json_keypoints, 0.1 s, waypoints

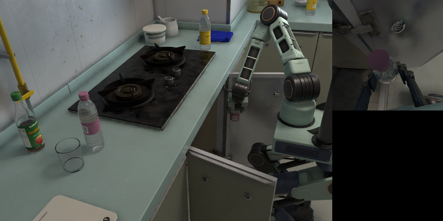R 336 -265 548, 17 -57 -81, -95 -30 1, 54. Camera 57 1193 1512, 37 -76 -54, -92 -39 -7
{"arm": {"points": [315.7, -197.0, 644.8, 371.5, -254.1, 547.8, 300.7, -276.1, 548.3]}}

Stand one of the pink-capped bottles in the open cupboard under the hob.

{"arm": {"points": [332.5, -193.7, 608.4, 397.4, -238.4, 511.7, 338.5, -272.7, 512.0]}}
